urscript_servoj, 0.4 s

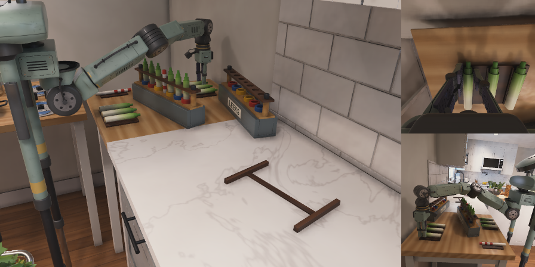R joints -1 119 -122 50 -48 87 -138, 838 253 33, 0 0 -100, 0 -100 0, 21. Torso joints 612. Base. Camera 248 -1189 512, 34 83 -44, 93 -37 1
servoj([-0.0134, 2.0761, -2.1365, 0.8800, -0.8347, 1.5184, -2.4166])
rq_move(210)
set_torso([0.612])
set_base([0.000, 0.000, 0.0000])

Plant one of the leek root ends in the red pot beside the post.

servoj([-0.0017, 2.0542, -2.0086, 0.8301, -0.9336, 1.6079, -2.4058])
rq_move(214)
set_base([0.000, 0.000, -0.0002])
